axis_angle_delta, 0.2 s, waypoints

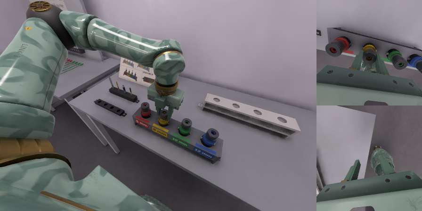R 314 -402 1053, 0 0 -100, -92 -40 0, 55. L 406 144 991, 0 0 -100, 2 -100 0, 35. Base. Head 28 46. Camera 164 39 1310, 61 33 -72, 48 -88 0

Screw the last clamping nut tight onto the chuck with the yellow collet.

right position: 0.0 0.0 0.0
left position: 0.0 0.0 0.2; rotation: 0.00 0.00 -1.00 21.5; gripper: 2.5
head: -0.1 0.0
